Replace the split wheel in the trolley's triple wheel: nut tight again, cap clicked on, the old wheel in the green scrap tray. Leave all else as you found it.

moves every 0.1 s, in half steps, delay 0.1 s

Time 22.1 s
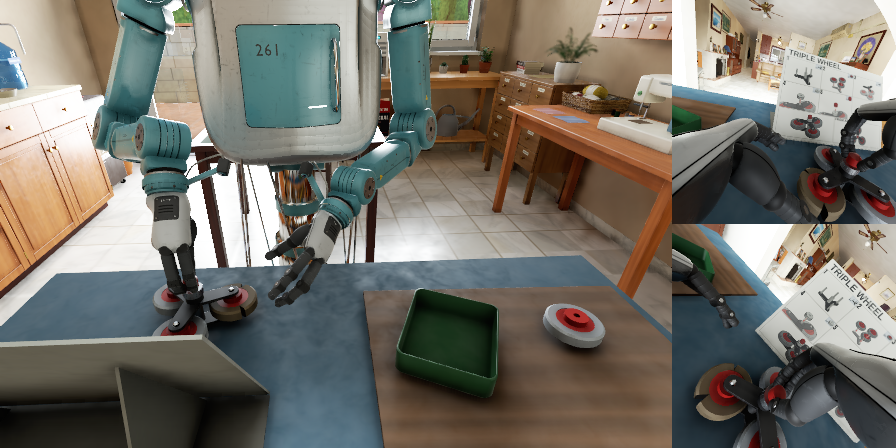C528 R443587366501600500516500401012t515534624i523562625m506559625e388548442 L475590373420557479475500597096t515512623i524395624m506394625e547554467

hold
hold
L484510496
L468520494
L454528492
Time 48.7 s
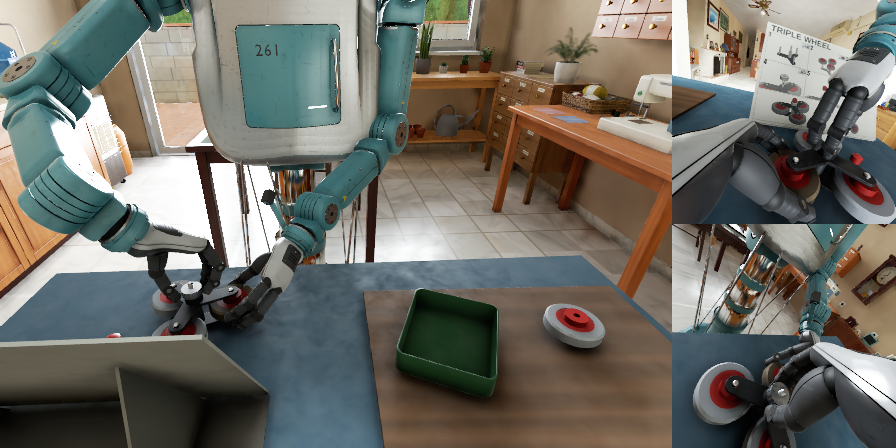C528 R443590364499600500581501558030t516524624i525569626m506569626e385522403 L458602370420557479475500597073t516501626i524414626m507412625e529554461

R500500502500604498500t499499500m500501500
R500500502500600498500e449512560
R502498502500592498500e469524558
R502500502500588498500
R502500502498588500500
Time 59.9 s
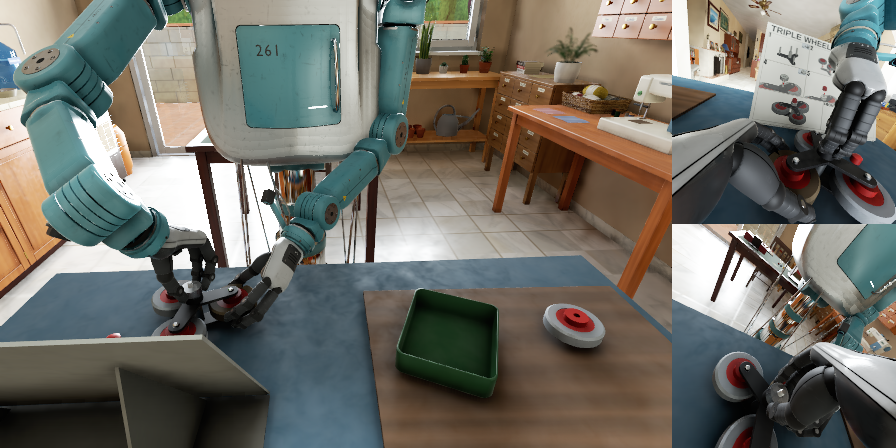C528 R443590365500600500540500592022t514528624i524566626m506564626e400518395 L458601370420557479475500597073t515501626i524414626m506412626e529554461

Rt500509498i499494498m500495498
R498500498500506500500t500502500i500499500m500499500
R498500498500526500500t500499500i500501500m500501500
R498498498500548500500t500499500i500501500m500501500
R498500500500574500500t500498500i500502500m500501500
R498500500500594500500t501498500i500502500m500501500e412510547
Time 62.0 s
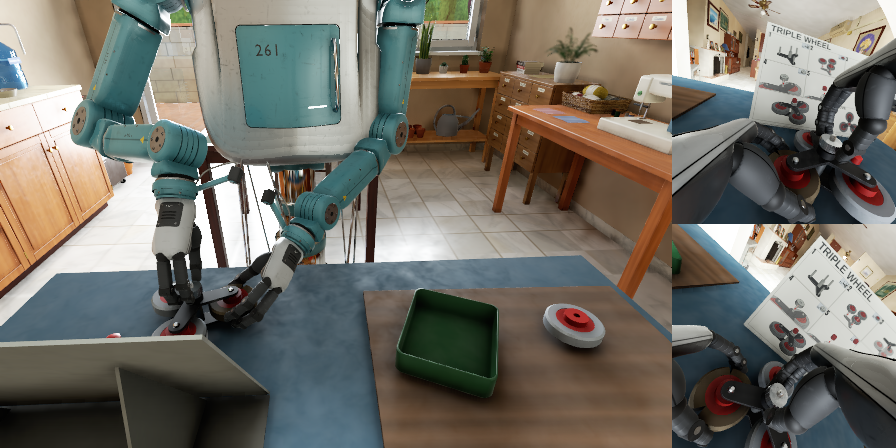C528 R443589365501600500489500401037t515521624i524573625m507573625e387545435 L458601370420557479475500597073t515501626i524414626m506412625e529554461

R504500502502582502500
R504500502502558502500
R502502502502530502500
hold
hold
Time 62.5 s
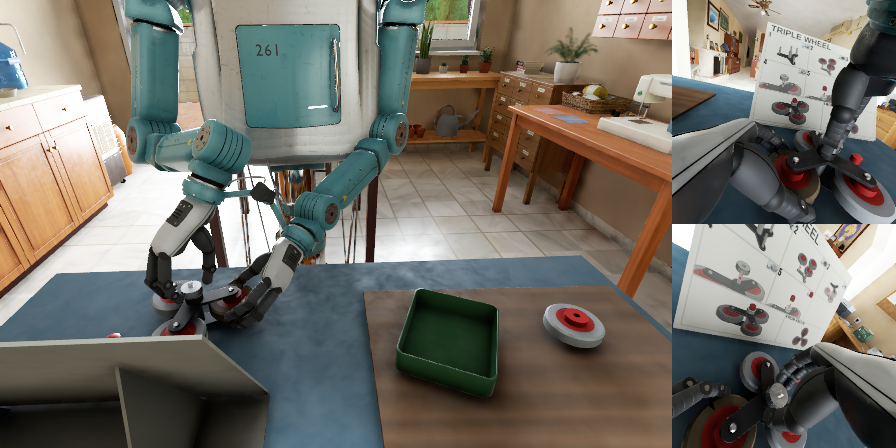C528 R443589365501600500432500426037t515521624i524573625m507573625e408551435 L458601370420557479475500597073t515501626i524414626m506412625e529554461

Rt500501500m500499500
R502500500500498500500t500505500i500496500m500495500
R500500500500496500500m500495500
R500500502500496500500t500505500i500496500m500495500
R500500502500496500500t500504500i500496500m500495500
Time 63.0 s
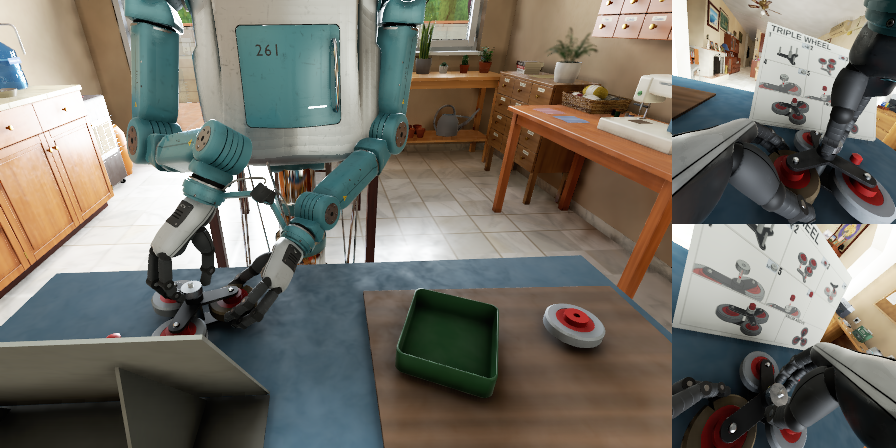C528 R443589365500600500433500425029t515525624i524570625m506569625e408551435 L458601370420557479475500597073t515501626i524414626m506412625e529554461

Rt500504500i500496500m500495500
R502500500500498500500t500501500i500495500m500500499
R502500500500494500500t500503499i500499500m500498499
R500500502500474500500t501510498i499497499m500495498e466496500
R500500502500452500500t501514496i499495498m500492497
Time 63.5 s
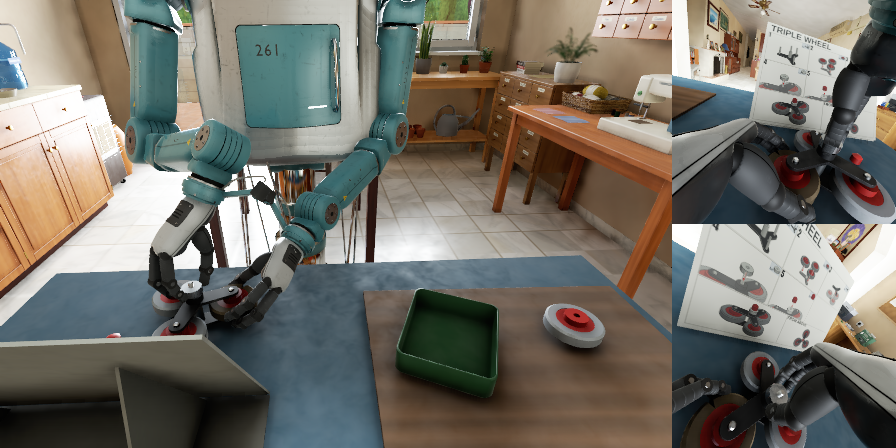C528 R444589365500600500438500422025t515527624i524567626m507567625e407551435 L458601370420557479475500597073t515501625i524414626m506412625e529554461

R498500500500426500500
R498500500500408500500t500514496i499492498m499492497e396464497
R498500500500400498500m499491497
R498500500500398498500t499514496
R498498500500398498500
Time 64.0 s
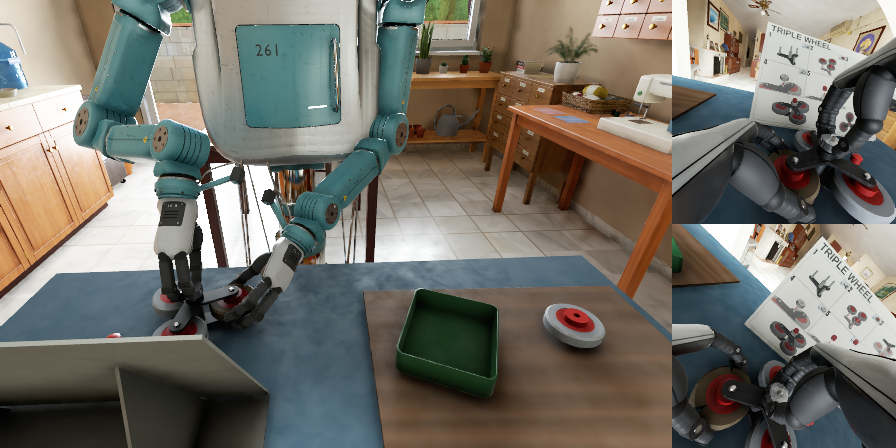C528 R443589365500600500509500400023t516529624i523567625m506566625e385544434 L458601370420557479475500597073t515501625i524414626m506412625e529554461

R498500500502398498500
R500500500502400498500
R500500500500402498500e465426436
R498498498500408498500
R496498496500414500500
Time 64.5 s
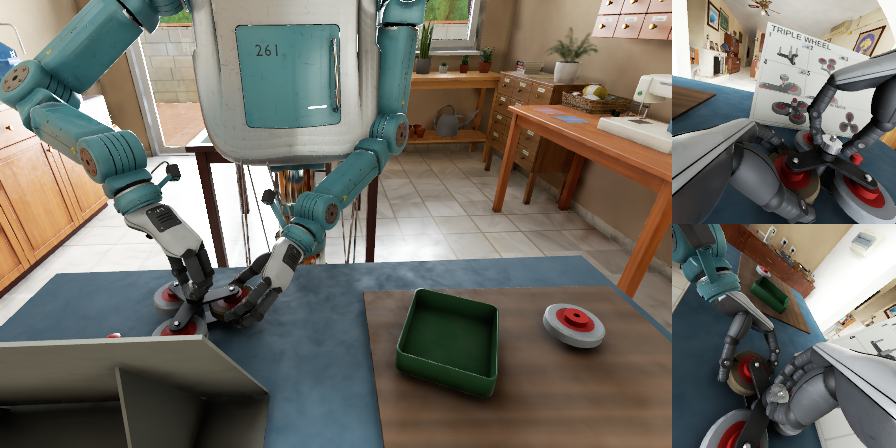C528 R443589366500600500580501440022t515528624i523566625m506566625e368526422 L458601370420557479475500597073t515501625i524414626m506412625e529554461

R498498496500412500500
R500498496500404500500
R500498496502398500500
R502498496502396500500
R502496498500396500500
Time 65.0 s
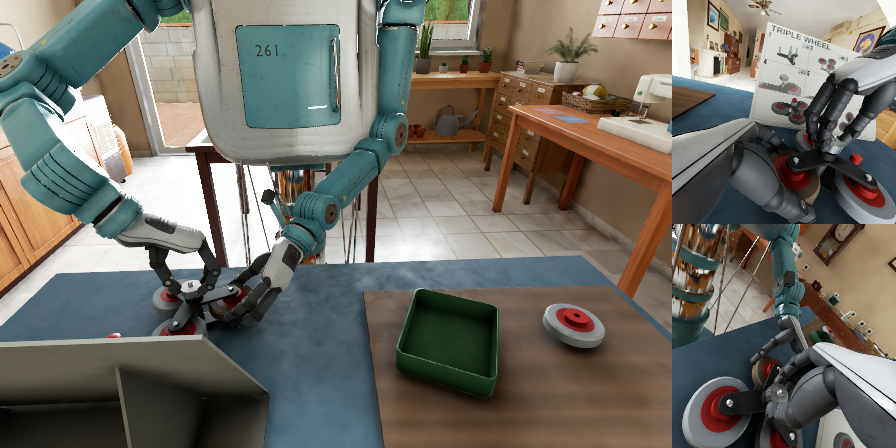C528 R443589365500600500595500530023t516529624i523567625m506566625e376521409 L458601370420557479475500597073t515501625i524414626m506412625e529554461

R502496500500398500500
R502496500500408502500
R502498500500424502500e570482461
R502496500502450502500
R500492500502478502500
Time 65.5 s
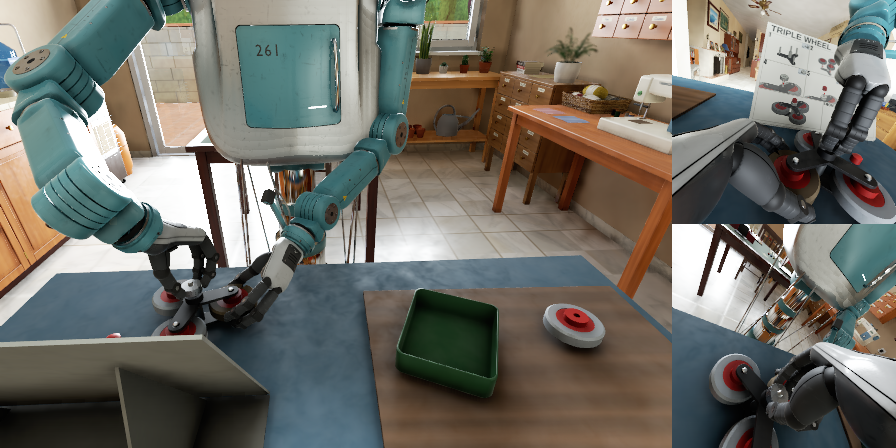C528 R443588365501600500545500589022t515528624i523566625m506566625e396519396 L458601370420557479475500597073t515501625i524414626m506412625e529554461

R500494500500494502500
R500496500
hold
hold
hold
R500484500t499514496m500492498
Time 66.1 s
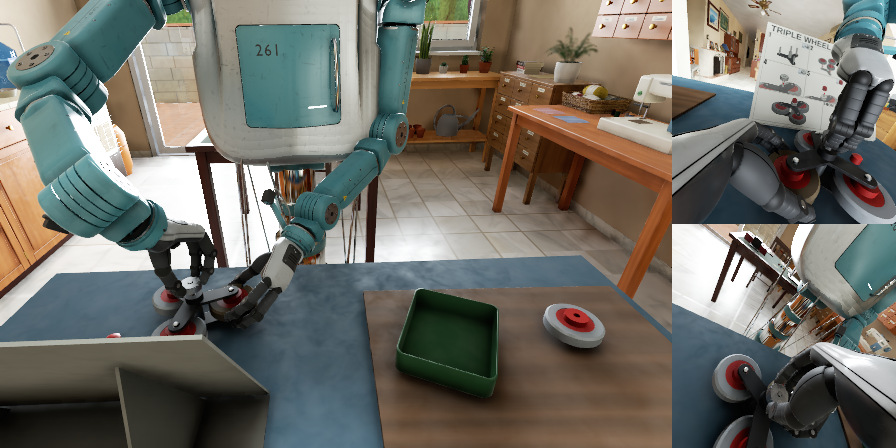C528 R443587365500600500540500592022t515528624i523566625m506566625e399517394 L458601370420557479475500597073t515501625i524414626m506412625e529554461

R498468500
R488464502500508500500
R474468506500514500500t500512497i500494499
R456480510500524500500t501512497e436488519
R444494513500532500500e426490529
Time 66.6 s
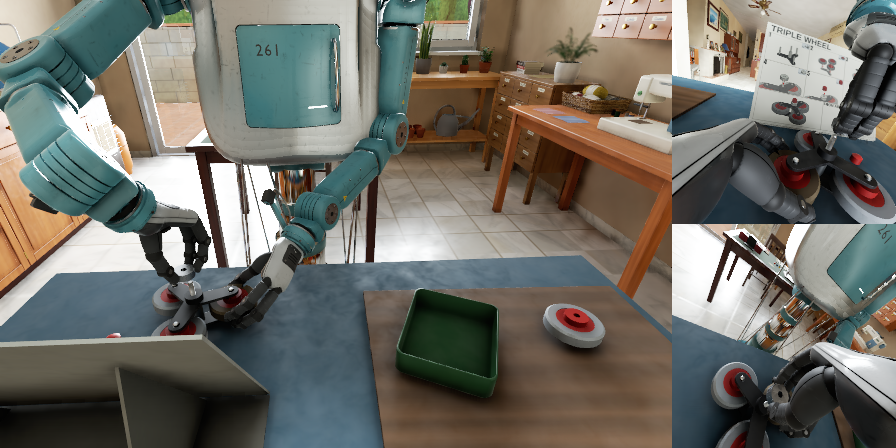C528 R440580365500600500544500590023t514529624i524566625m506566626e392515395 L458601370420557479475500597073t515501625i524414626m506412625e529554461

R436502515502536500500m500492497
R436502513502536500500
R436508513500534500500
R436514513500534498500
R436524515500536498500
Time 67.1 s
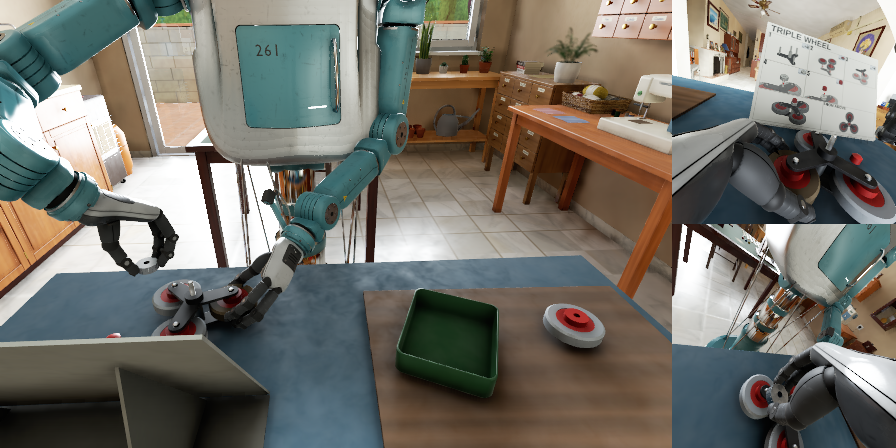C528 R424580369499600500570501571023t514528624i524566625m506566626e374513405 L458601370420557479475500597073t515501625i524414626m506412625e529554461

R438534513500536500500
R438542513500534500500t502512497
R438550513500534500500
R444556513500532500500
R454558510500526500500
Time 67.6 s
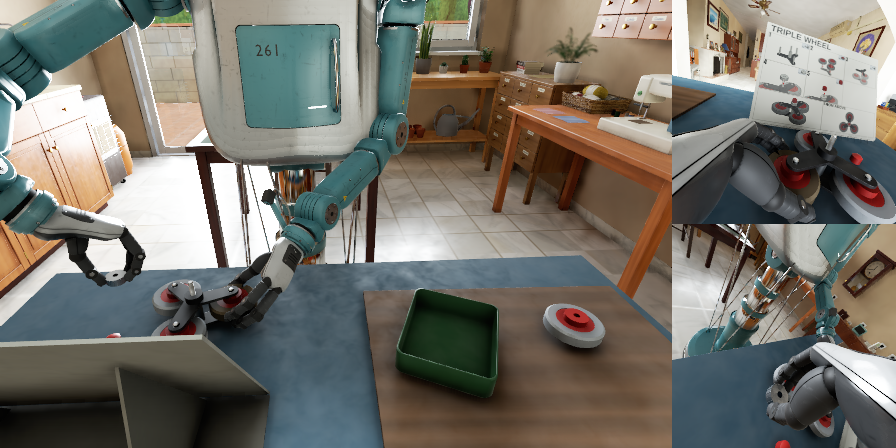C528 R408590372500600500589500545023t514528624i524566625m506566626e363513417 L458601370420557479475500597073t515501625i524414626m506412625e529554461

R472554506500514500500
R490548502e514516496
R500536500
R502524500
R500514500
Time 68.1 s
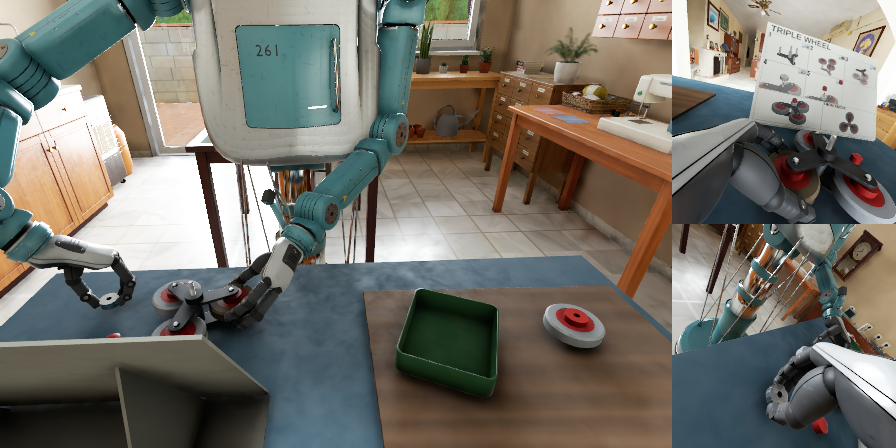C528 R401603374500600501594499534023t515528624i524566625m506566626e364518419 L458601370420557479475500597073t515501625i524414626m506412625e529554461

Rt502512497i498495498
hold
hold
R500500500500502500500t501506499i500497500m500496499
R500500500500504500500t499500500i501500500m500500501
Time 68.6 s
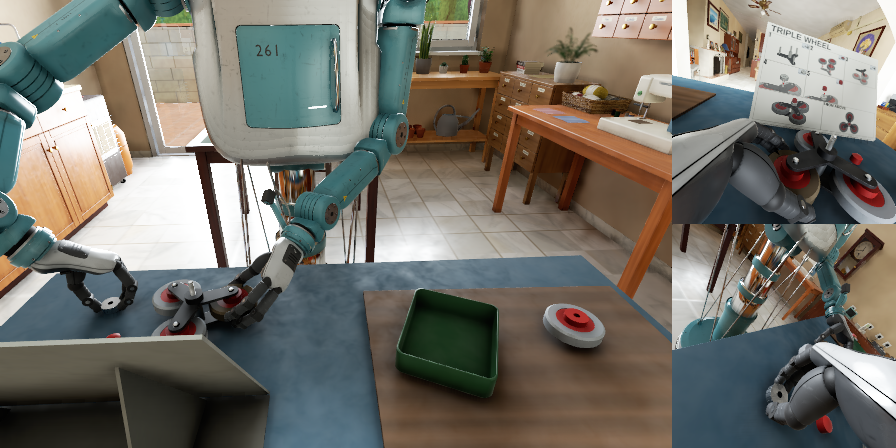C528 R401605374500600500594500534023t515528624i523566625m506566626e365519419 L458601370420557479475500597073t515501625i524414626m506412625e529554461

R500500500500504500500t500499500i501501500m500501500
Rt500499500i500501500m500502500
R500502500500502500500t500499500i500502500m500503500
R500498500500504500500t500498500i500503500m500503500
R500482500t500494500i500506500m500507500
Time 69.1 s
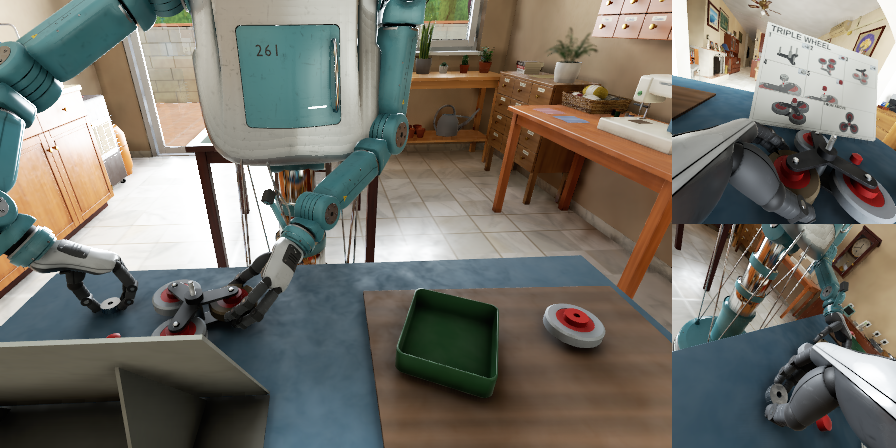C528 R401605374500600500595500532026t515526625i524567625m506567626e364518419 L458601370420557479475500597073t515501625i524414626m506412625e529554461

R500462500
R500442500t500496500m500503500
R500430500
R502424500
R506426498500502500500
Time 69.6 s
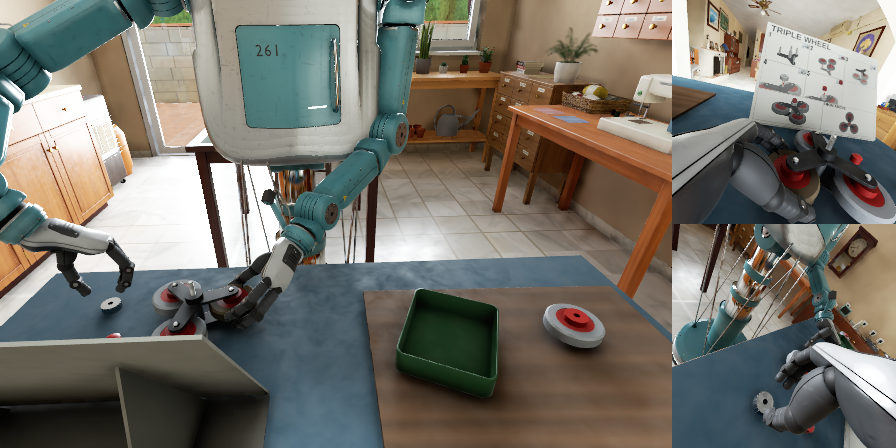C528 R401593374500600500595500530038t515520624i524574625m506574626e359512421 L458601370420557479475500597073t515501625i524414626m506412625e529554461

R528442494502512500500
R554462490502522500500 Lt502473501
R574480485500530498500
R582492483500534498500e510506488
R584500483500536498500e516508482
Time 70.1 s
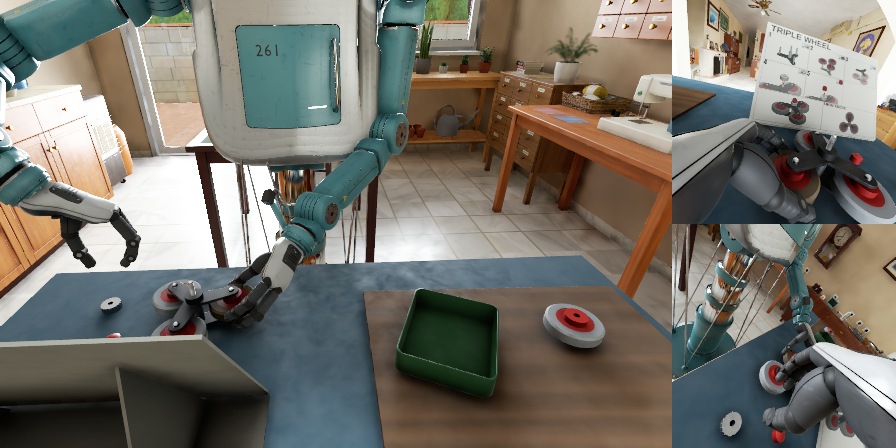C528 R411580372500600500599500516038t515520624i524574625m506574626e356508422 L458601370420557479475500597073t515501626i524414626m506412625e529554461

R584500481500536500500
R584500483500534500500
R582504483500534500500
R576516485500534498500
R566530487500528498500
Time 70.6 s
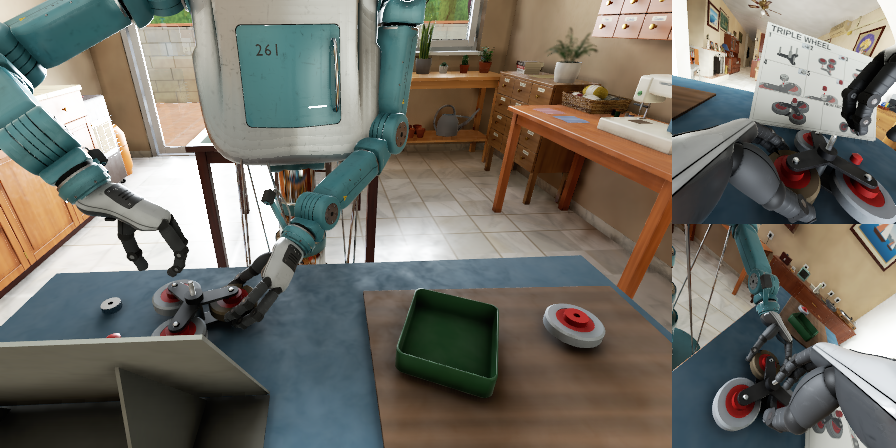C528 R431580367499600500599501487038t515520624i524574625m506574626e362512416 L458602370420557479475500597073t516501626i524414626m506412625e529554461

R540544494500518500500
R514552498
R500546500
R500532500
R500518500
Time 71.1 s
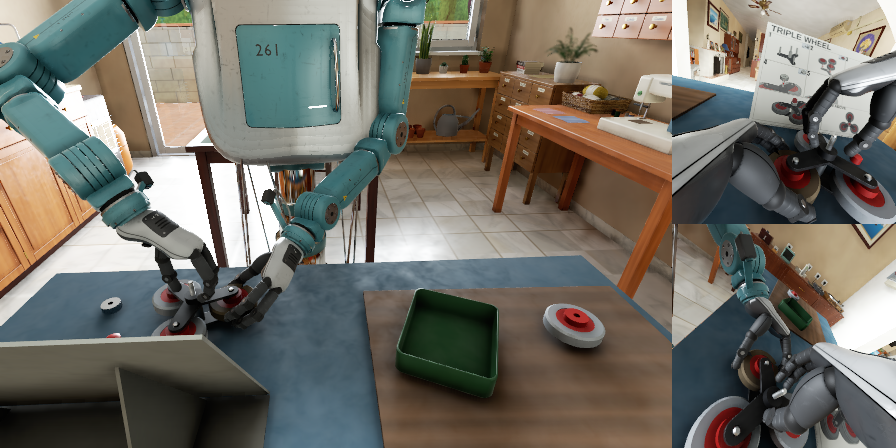C528 R443591365500600501595500470038t515520624i524574625m506574626e369519414 L458602370420557479475500597073t516501626i524414626m506412625e529554461

hold
Rt500501500
Lt500473500
hold
R498502500i499500500
R498500500
hold
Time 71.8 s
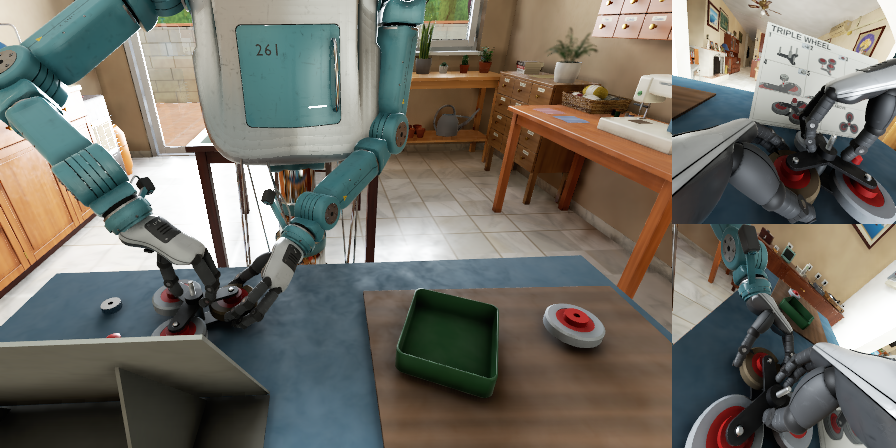C528 R443593365500600501596500470038t515520625i524573625m506574626e370520414 L458601370420557479475500597073t515501626i524414626m506412625e529554461

hold
R500500500t500506500i500496500m500494499
hold
Ri501496500m500494500
Rt500505500i500496500m500495500
Rt500504500i500496500m500495500
Rt500505500i500495500m500495500
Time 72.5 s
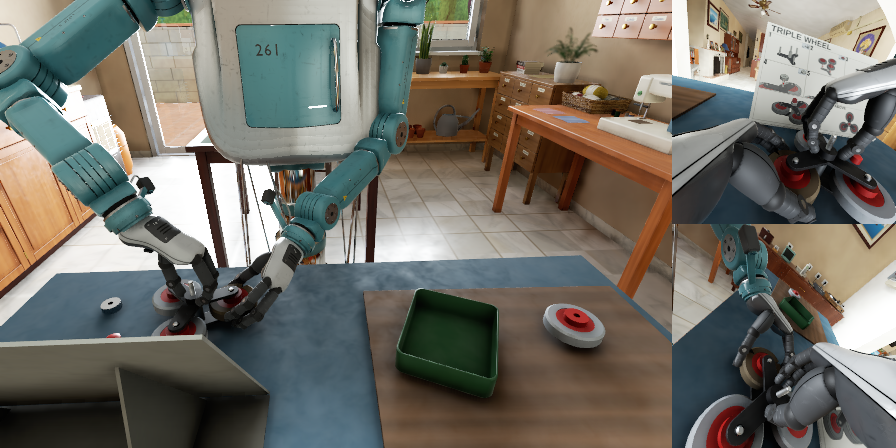C528 R443593365500600501595500470028t515526625i524569625m506567625e369520414 L458601370420557479475500597073t515501626i524414626m506412625e529554461

Rt500505500i500495500m500499500
Rt500501500i500499500
Rt500507498i499498499m500496498
Rt501513496i499495498m500493497
Rt501516495i499493498m500492497
R500500500
R500494500t501515495i499492498m499492497
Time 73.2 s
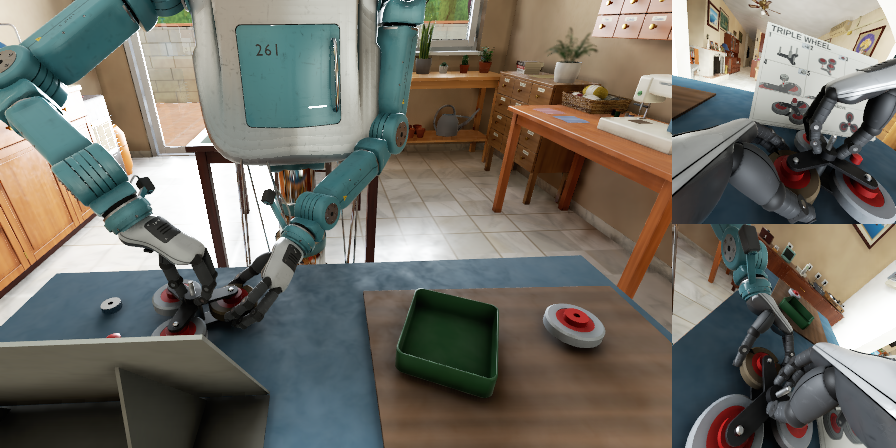C528 R443593365500600501596500470020t515530624i524566625m507564625e369520414 L458601370420557479475500597073t515501626i524414626m506412625e529554461

R500484500
R500472500
R500464500
R500456500
R500448500
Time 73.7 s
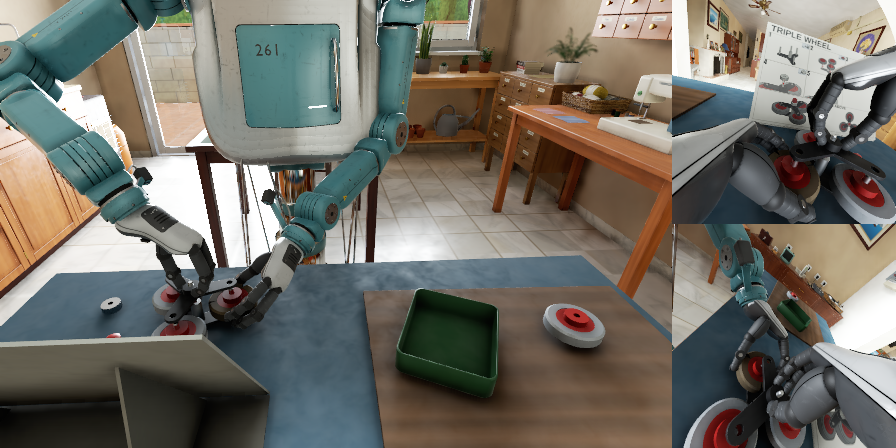C528 R443587365500600500595500470019t515530624i524566625m506563625e368518414 L458601370420557479475500597073t515501626i524414626m506412625e529554461

R496446490
R488452472
R478464454
R469480440
R471488440
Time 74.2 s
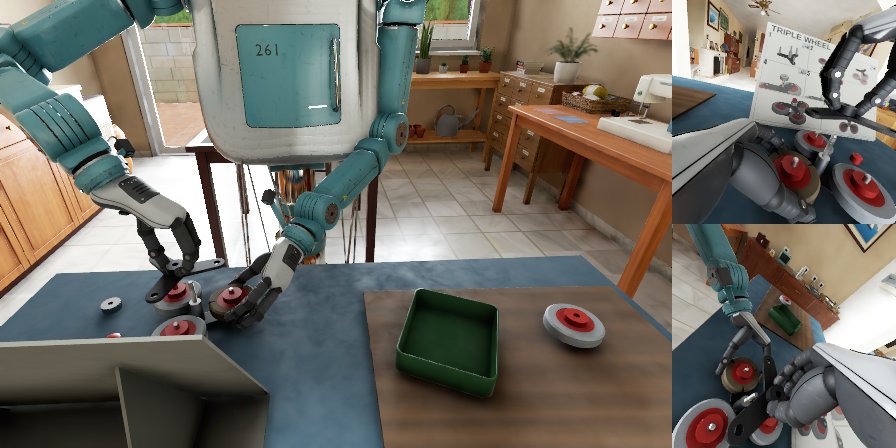C528 R440575360500600500595500470019t515530624i524566625m506563625e366512412 L458601370420557479475500597073t515501626i524414626m506412625e529554461

R478492452
R488494472
R494498488
R498500496498500500500
hold
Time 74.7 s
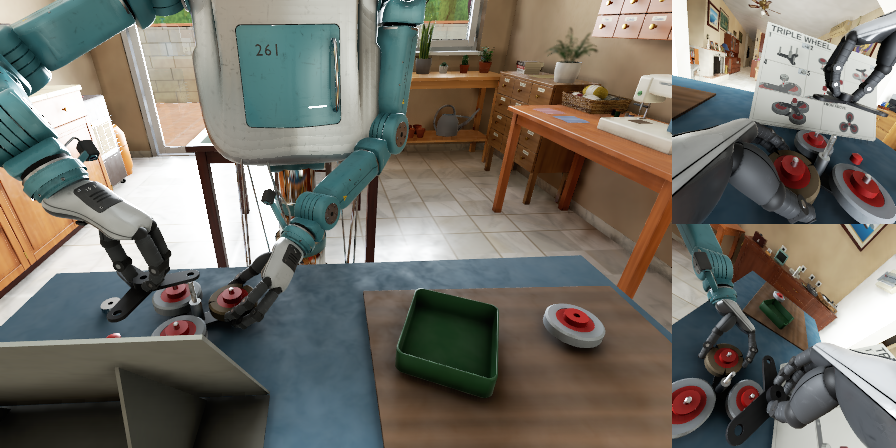C528 R435573350500600501596500470019t515530624i524566625m506563625e369512409 L458601370420557479475500597073t515501626i524414626m506412625e529554461

hold
L500488500
L500474500e518502500
R500500502e498494498 L500458500
Re498494498 L500446500
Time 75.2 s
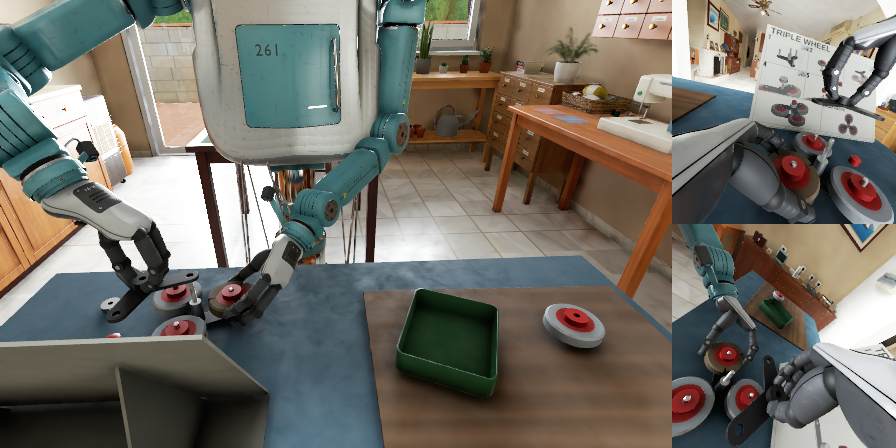C528 R435573349500600500596500470019t515530624i524566625m506563625e368512409 L458600370420557479475500597073t515501625i524414626m506412625e531554461

L500442500
L502442500
L516446496500498498500
L536452492502496496500
L564466483502494494500
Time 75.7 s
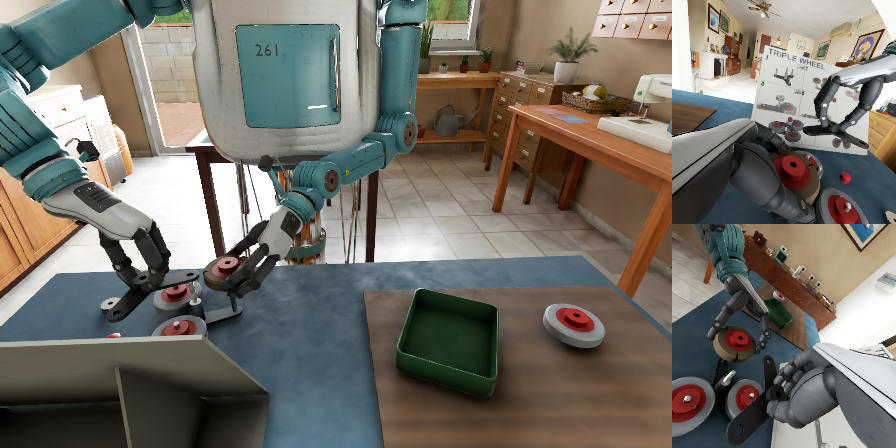C528 R435573350500600500596500470019t515530624i524566625m506563625e368511409 L460585370421558479474500597073t515501625i524414626m506412625e535554462

L588476477504492492500
L600482473504490490500e562494489
L600486473504488490500e558492491
L602490473504488490500e548490498
Rt501514496i499491497 L602492475504488490500e546488498
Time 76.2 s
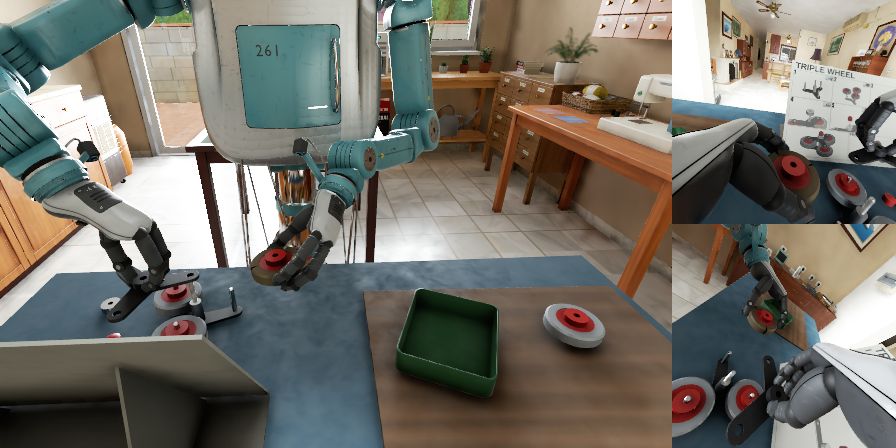C528 R435573350500600500596500470019t515530624i524566625m506563625e368511409 L482578364428564474466499594073t515501625i524414626m506412625e549553460

L602498475504488490500e550486494
L602504473506488490500
L602508473506488490500
L602512475504488490500
L600518475504488490500
